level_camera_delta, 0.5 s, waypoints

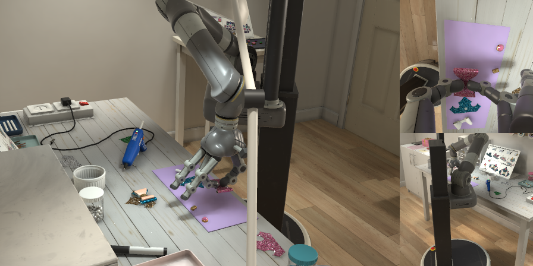R 77 681 1224, -6 100 -4, -87 -7 -49, 5, tips 0 -17 158, 30 118 162, 0 11 160, -30 118 162. Base. Camera 1478, 2 39 92, 100 -4 0

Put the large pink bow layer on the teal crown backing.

R469494548500574506497t500501500i500500499m500498499r500500499
